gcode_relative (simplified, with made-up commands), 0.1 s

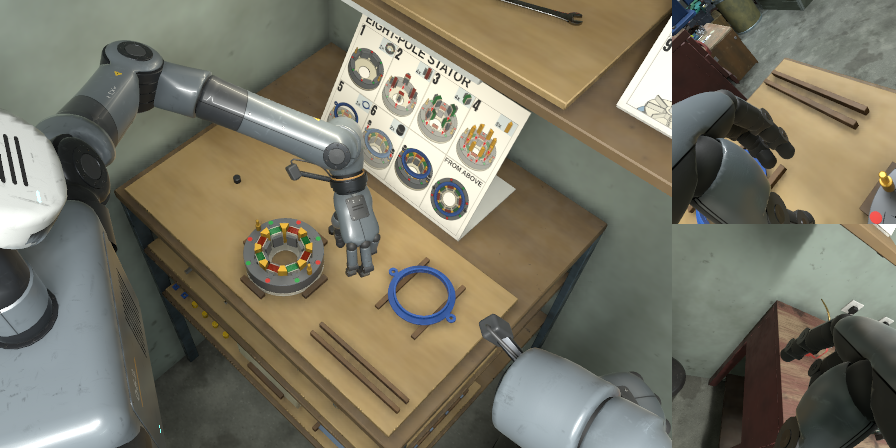R 555 -243 495, 0 0 -100, 100 0 0, 71, tips 17 -13 122, 29 105 124, 6 44 75, -13 40 67. L 471 265 110, -7 2 -100, -9 100 3, 48, tips 17 -17 124, 27 -80 125, 6 -83 125, -13 -40 67. Base. Camera 241 -392 1200, 17 55 -82, 95 -31 -1

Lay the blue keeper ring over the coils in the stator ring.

T2 G91 G1 X11.1 Y-5.6 Z-3.7 A1.1 B0.5 C9.2 S33.9
T2 M100 (middle) 0.0 1.3 0.0
